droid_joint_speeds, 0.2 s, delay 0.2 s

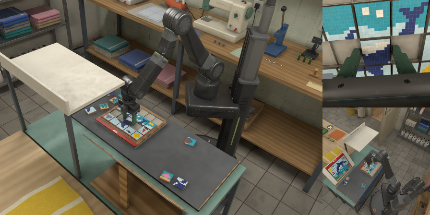R joints -40 47 89 0 44 -12, 484 268 42, 0 0 -100, -78 63 0, 56. Torso joints 452. Base. Camera 359 1421 1081, -2 -77 -63, -100 -2 6

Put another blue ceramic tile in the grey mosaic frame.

[0.01, -0.01, -0.01, 0.00, 0.02, -0.01, 0.49, 0.000, 0.000, 0.000, 0.00]
